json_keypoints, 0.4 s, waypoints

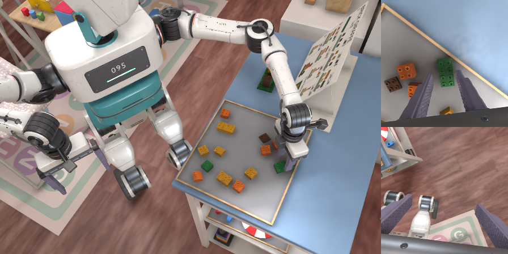R 370 -241 990, 0 0 -100, 0 -100 0, 128. L 579 342 816, -1 0 -100, 97 -25 -1, 46. Camera 932 -99 1829, -53 20 -82, 50 86 -11
{"right": {"points": [369.4, -240.8, 1110.0, 369.6, -166.9, 989.9, 369.6, -314.9, 990.1]}, "left": {"points": [579.8, 342.1, 936.2, 610.8, 333.6, 815.9, 546.6, 350.0, 816.5]}}

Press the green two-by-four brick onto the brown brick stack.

{"right": {"points": [369.4, -240.7, 1110.0, 369.5, -166.7, 990.0, 369.4, -314.7, 990.0]}, "left": {"points": [581.6, 342.9, 936.5, 614.0, 333.9, 816.7, 549.9, 350.8, 816.4]}}
